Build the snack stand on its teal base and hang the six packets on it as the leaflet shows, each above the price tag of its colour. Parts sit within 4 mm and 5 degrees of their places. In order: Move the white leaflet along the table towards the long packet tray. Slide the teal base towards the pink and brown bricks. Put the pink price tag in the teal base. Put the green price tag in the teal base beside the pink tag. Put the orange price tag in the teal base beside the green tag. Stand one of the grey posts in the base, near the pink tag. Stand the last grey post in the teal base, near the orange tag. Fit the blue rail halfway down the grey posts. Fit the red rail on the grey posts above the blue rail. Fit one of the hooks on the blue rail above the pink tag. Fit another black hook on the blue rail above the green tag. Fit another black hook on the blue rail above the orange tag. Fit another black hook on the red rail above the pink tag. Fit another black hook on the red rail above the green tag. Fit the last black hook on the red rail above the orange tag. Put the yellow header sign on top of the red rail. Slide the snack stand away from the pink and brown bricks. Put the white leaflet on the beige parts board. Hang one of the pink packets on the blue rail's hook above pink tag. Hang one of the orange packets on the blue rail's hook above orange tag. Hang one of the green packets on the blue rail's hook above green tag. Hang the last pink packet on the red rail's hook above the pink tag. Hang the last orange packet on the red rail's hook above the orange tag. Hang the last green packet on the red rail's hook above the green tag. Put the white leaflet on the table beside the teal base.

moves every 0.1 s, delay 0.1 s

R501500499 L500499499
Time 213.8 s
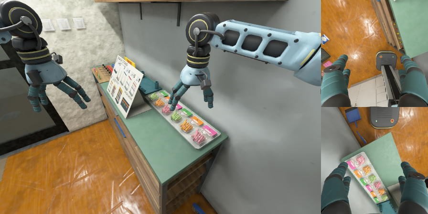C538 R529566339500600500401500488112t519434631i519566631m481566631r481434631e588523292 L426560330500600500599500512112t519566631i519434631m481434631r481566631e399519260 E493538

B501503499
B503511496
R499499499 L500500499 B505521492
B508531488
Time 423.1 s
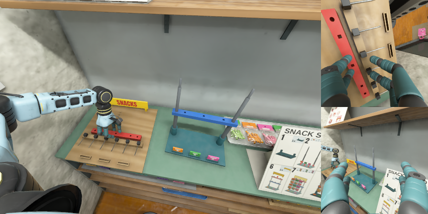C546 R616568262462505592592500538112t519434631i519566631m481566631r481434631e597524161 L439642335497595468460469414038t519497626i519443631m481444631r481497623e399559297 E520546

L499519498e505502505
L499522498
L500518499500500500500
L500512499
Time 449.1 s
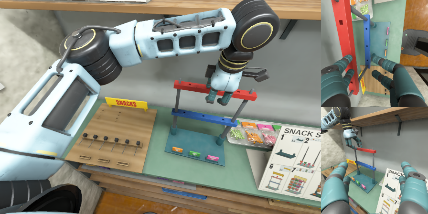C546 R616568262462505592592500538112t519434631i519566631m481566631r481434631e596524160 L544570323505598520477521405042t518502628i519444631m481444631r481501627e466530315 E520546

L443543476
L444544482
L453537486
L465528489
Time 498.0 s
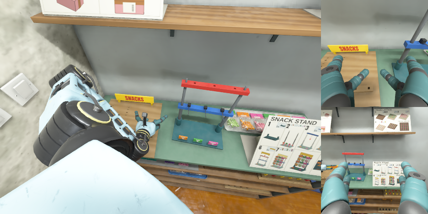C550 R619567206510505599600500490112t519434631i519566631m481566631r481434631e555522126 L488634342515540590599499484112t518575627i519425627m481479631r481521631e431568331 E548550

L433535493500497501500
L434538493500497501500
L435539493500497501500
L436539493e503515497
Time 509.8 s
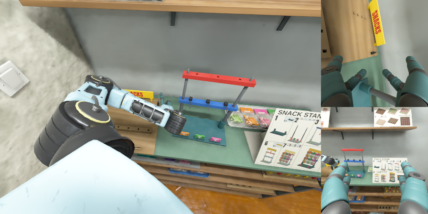C550 R619567206510505599600500490112t519434631i519566631m481566631r481434631e555522125 L503633358474559577520426564112t518575627i519425627m481473631r481527631e446579334 E548550

L493510506502473477500
L494509504504472479500
L494508502506472481500
L494507501507471482500
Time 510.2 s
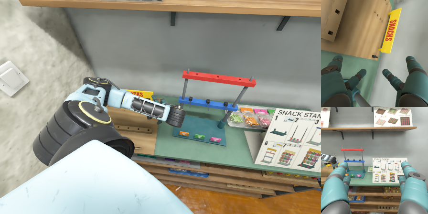C550 R619567206510505599600500490112t519434631i519566631m481566631r481434631e555523125 L500637360467566568476425561112t518575627i519425627m481473631r481527631e445580333 E548550

L495506500507470482500
L494506500507470483500e505507498
L495506500508470483500
L494506501508470483500
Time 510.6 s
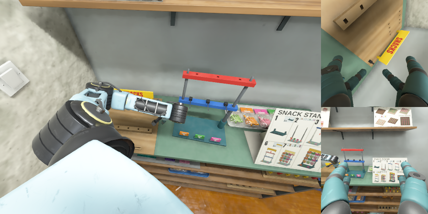C550 R619567206510505599600500490112t519434631i519566631m481566631r481434631e555522125 L498640360458568560440430539112t518575627i519425627m481473631r481527631e447584331 E548550

L494506501508470483500
L494506500508470483500
L494506500508470483500
L494506500508470483500
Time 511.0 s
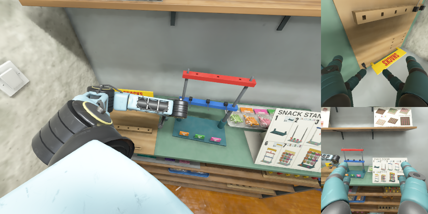C550 R619567206510505599600500490112t519434631i519566631m481566631r481434631e555522125 L496642360452572550418443504112t518575627i519425627m481473631r481527631e448587330 E548550

L494506501508471483500
L494506501508471483500
L493506500508470483500
L494505500507470483500
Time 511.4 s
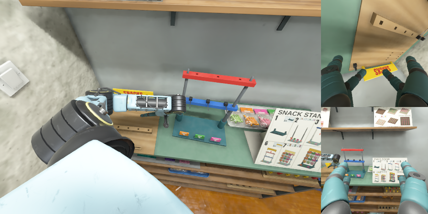C550 R619567206510505599600500490112t519434631i519566631m481566631r481434631e555522125 L494645360451578539413463467112t518575627i519425627m481473631r481527631e446589328 E548550

L494505501507471484500
L495505502507473486500
L496504504507474487500
L497504505506475489500
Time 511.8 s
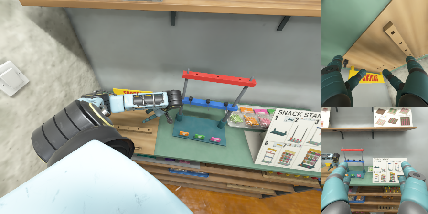C550 R619567206510505599600500490112t519434631i519566631m481566631r481434631e555522125 L493647360455585529427484434112t518575627i519425627m481473631r481527631e444590325 E548550

L498503507506477490500
L499502508505478492500
L499502508505480493500
L500501509504481494500
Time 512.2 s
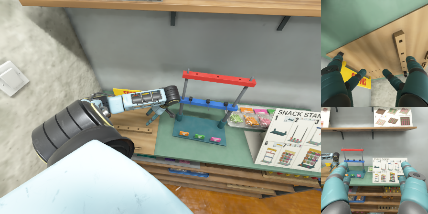C550 R619567206510505599600500490112t519434631i519566631m481566631r481434631e555522125 L492648363459588522449498414112t518575627i519425627m481473631r481527631e444592324 E548550

L500501510504482494500
L501501510504482495500
L501501510504483496500
L501500511503483496500
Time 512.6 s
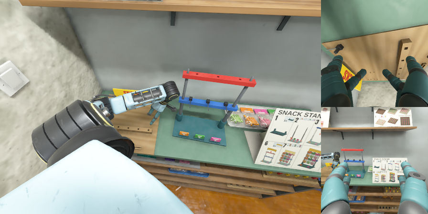C550 R619567206510505599600500490112t519434631i519566631m481566631r481434631e555522125 L492649366460590517471505404112t518575627i519425627m481473631r481527631e446594323 E548550

L501500511503483495500
L501500511503483495500
L501500510504483495500
L501500511504483496500
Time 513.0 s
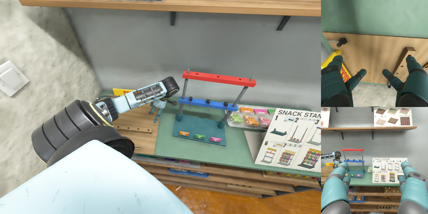C550 R619567206510505599600500490112t519434631i519566631m481566631r481434631e555522125 L493649370462592511493510401112t518575627i519425627m481473631r481527631e449596323 E548550

L501501510503483496500
L501500511503483496500
L501500510503483496500
L501500510504482495500
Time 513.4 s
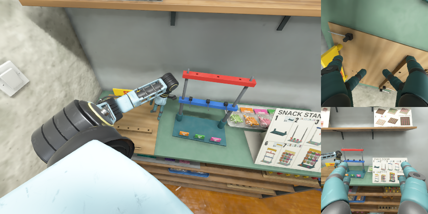C550 R619567206510505599600500490112t519434631i519566631m481566631r481434631e555522125 L494650374465593507516513402112t518575627i519425627m481473631r481527631e453597323 E548550

L500500511504482495500
L500501511504483495500
L501501510503483496500
L501500510503483496500e507498503
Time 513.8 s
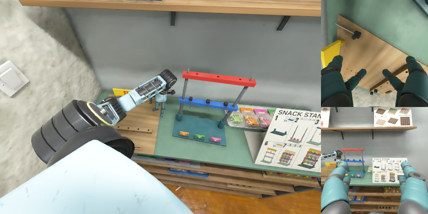C550 R619567206510505599600500490112t519434631i519566631m481566631r481434631e555522125 L494650378469595503538516409112t518575627i519425627m481473631r481527631e456597323 E548550

L501500510503483496500e506498503
L501500510504483496500
L501500510504484496500
L500500507503489497500
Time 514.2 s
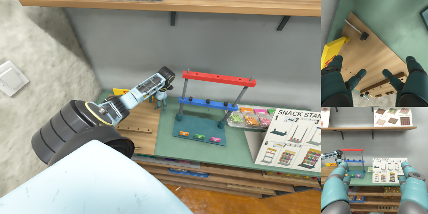C550 R619567206510505599600500490112t519434631i519566631m481566631r481434631e555522125 L495650382473596500558516420112t518575627i519425627m481473631r481527631e459597324 E548550

hold
hold
hold
L500500503501494498500
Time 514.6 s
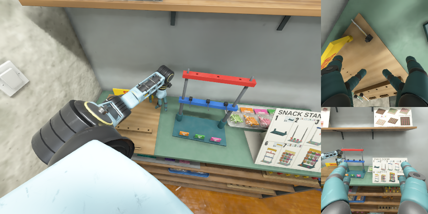C550 R619567205510505599600500490112t519434631i519566631m481566631r481434631e555522125 L495651384476597500566517427112t518575627i519425627m481473631r481527631e460597325 E548550

L500500507502487497500
L501500510503483496500
L501501510503483495500
L501500510503483495500
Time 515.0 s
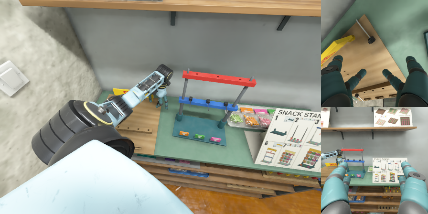C550 R619567206510505599600500490112t519434631i519566631m481566631r481434631e555522125 L496651386479598499575516436112t518575627i519425627m481473631r481527631e462597325 E548550

L500500510503483496500
L501500510504483496500
L501501510504483496500
L501501510504482495500
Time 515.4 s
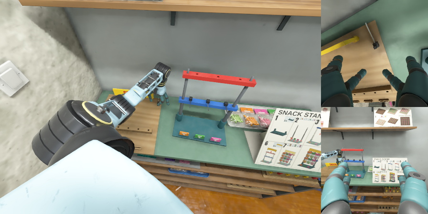C550 R619567205510505599600500490112t519434631i519566631m481566631r481434631e555522125 L496651390484599499588513454112t518575627i519425627m481473631r481527631e464596326 E548550

L501501510503482495500
L500500510503482496500
L501500510503483496500
L501500510504483496500
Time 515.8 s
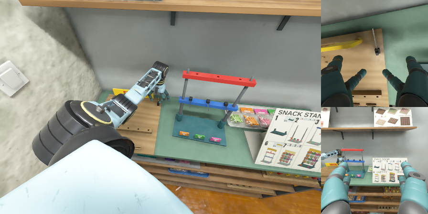C550 R619567205510505599600500490112t519434631i519566631m481566631r481434631e555522125 L497652394490600500597509476112t518575627i519425627m481473631r481527631e466595326 E548550

L501500510504483496500
L501500511504483496500
L500500510503483496500
L501500509503484496500
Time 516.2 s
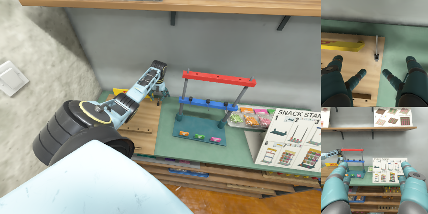C550 R619567205510505599600500490112t519434631i519566631m481566631r481434631e555522125 L498652398495600502600505498112t518575627i519425627m481473631r481527631e468595327 E548550

L501500508503486496500
L500500505502491497500
hold
hold
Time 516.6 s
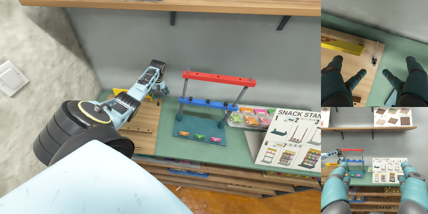C550 R619567205510505599600500490112t519434631i519566631m481566631r481434631e555522125 L498652401499600505599500516112t518575627i519425627m481473631r481527631e470594328 E548550

hold
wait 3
L499507499
L499514498501501500500
L499518498
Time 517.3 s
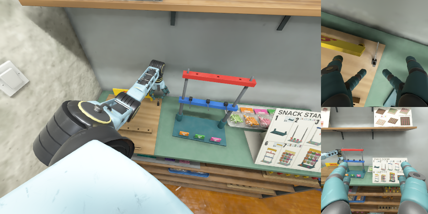C550 R619567205510505599600500490112t519434631i519566631m481566631r481434631e555522125 L498653401499600505599500516112t518575627i519425627m481473631r481527631e470594328 E548550

L499518499
L499515499
L499512499501500500500
L499508499
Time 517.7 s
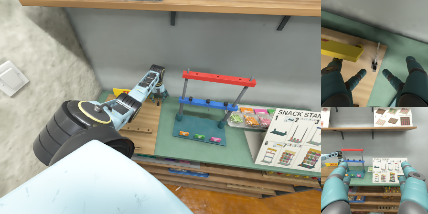C550 R619567205510505599600500490112t519434631i519566631m481566631r481434631e555522125 L498659401499600505599500515112t518575627i519425627m481473631r481527631e471595327 E548550

hold
hold
hold
Lm500509500r500491500
Lm500508501r500492501
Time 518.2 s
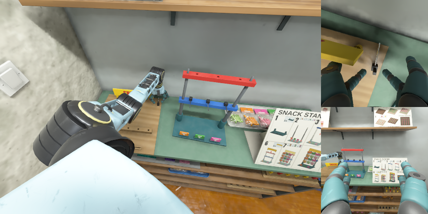C550 R619567205510505599600500490112t519434631i519566631m481566631r481434631e555522125 L498661401499600506599500515112t518575627i519425627m481473631r481527631e471595327 E548550

Lm500508501r500492501
Lm500509500r500491500
Lm500510499r500490499
Lm500511499r500489499
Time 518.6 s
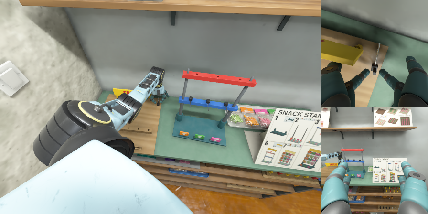C550 R619567205510505599600500490112t519434631i519566631m481566631r481434631e555522125 L498661401499600506599500515112t518575627i519425627m481482632r481518632e471595327 E548550

Lm500509499r500491499
hold
Lm500509497r500491497
Lm500512495r500488495
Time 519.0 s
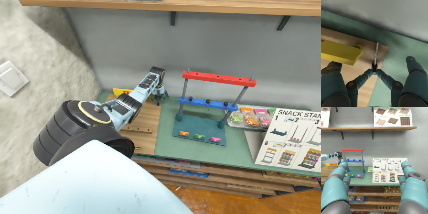C550 R619567205510505599600500490112t519434631i519566631m481566631r481434631e555522125 L498661401499600506599500515112t518575627i519425627m481490632r481510632e471595327 E548550

Lm500515493r500485493
hold
Lm500515493r500485493
L499498499
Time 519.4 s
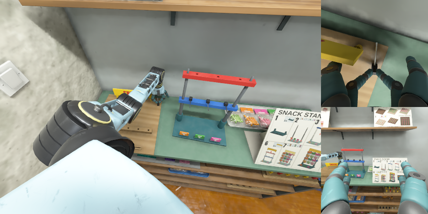C550 R619567205510505599600500490112t519434631i519566631m481566631r481434631e555522125 L498661401499600506599500515112t518575627i519425627m481490631r481510631e471595327 E548550

L500492499
L500484500
L499476500
L499472498501501499500
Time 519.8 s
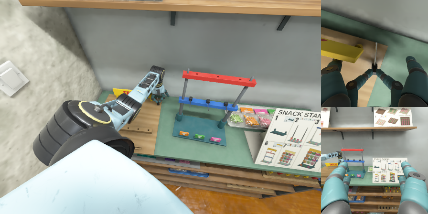C550 R619567205510505599600500490112t519434631i519566631m481566631r481434631e555522125 L498659401499600506599500515112t518575627i519425627m481490631r481510631e470595326 E548550

L496475494504506497500e478508492
L494481489508512494500
L491489484512518491500
L490495481514521489500
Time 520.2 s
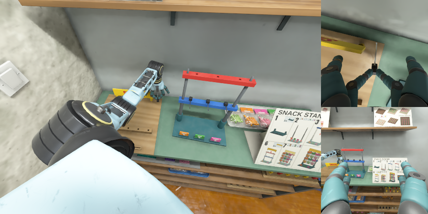C550 R619567205510505599600500490112t519434631i519566631m481566631r481434631e555522125 L497650399503599511600496509112t518575627i519425627m481490631r481510631e463598323 E548550

L489499480515522488500
L490500480515522488500
L490501481516523488500
L489501481516523488500
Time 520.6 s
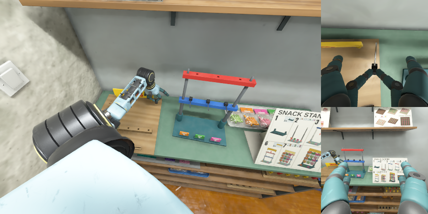C550 R619567206510505599600500490112t519434631i519566631m481566631r481434631e555522125 L495649393522594526597483480112t518575627i519425627m481490631r481510631e449605311 E548550

L489501481516522487500
L489500481516522487500
L489501481516522487500
L489501482516522488500
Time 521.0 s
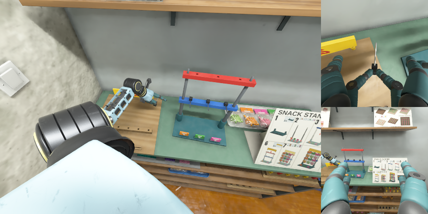C550 R619567206510505599600500490112t519434631i519566631m481566631r481434631e555522125 L492649386544583535584476450112t518575627i519425627m481490631r481510631e438608297 E548550

L489501483516522488500
L489502483516522488500
L489502483516522488500
L490502483516522487500
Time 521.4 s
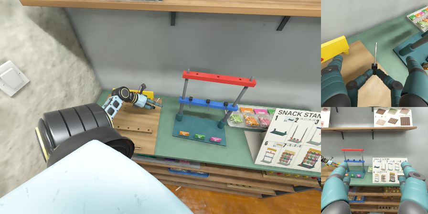C550 R619567206510505599600500490112t519434631i519566631m481566631r481434631e555523126 L489649380565568535563478425112t518575627i519425627m481490631r481510631e432607287 E548550

L490501483516522487500
L490501484516522487500
L491501484517522488500
L492504485516521489500
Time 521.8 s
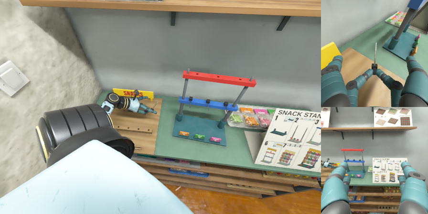C550 R619567206510505599600500490112t519434631i519566631m481566631r481434631e555523126 L486649373583550526537488408112t518575627i519425627m481490631r481510631e433608284 E548550

L494513488511516492500
L497523493507510495500
L499527497
L500525499
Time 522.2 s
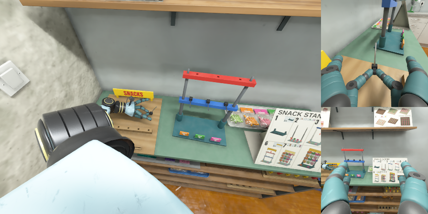C550 R619567206510505599600500490112t519434631i519566631m481566631r481434631e555522126 L484653368592537515516500401112t518575627i519425627m481490631r481510631e436609288 E548550

L499519500
L499514500
hold
hold
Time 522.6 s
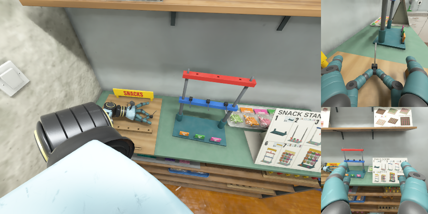C550 R619567206510505599600500490112t519434631i519566631m481566631r481434631e555522125 L484660368592536514514501401112t518575627i519425627m481490631r481510631e438610291 E548550

hold
hold
Lm500492500r500508500
Lm500493499r500507499
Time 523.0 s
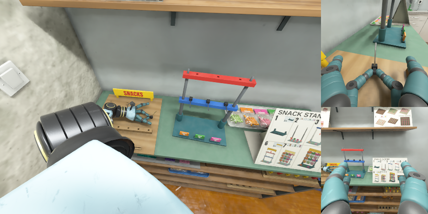C550 R619567206510505599600500490112t519434631i519566631m481566631r481434631e555522125 L484661368592536514514501401112t518575627i519425627m481490631r481510631e438610291 E548550

hold
Lm500492499r500508499
Lm500493500r500507500
Lm500495501r500505501
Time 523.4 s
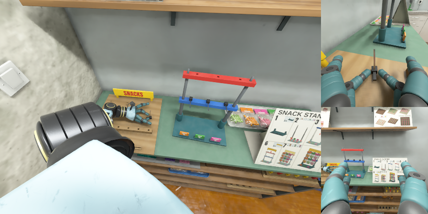C550 R619567206510505599600500490112t519434631i519566631m481566631r481434631e555522125 L484661368592536514515501401112t518575627i519425627m481482630r481518630e438610291 E548550

hold
hold
hold
L492497499
L484494498
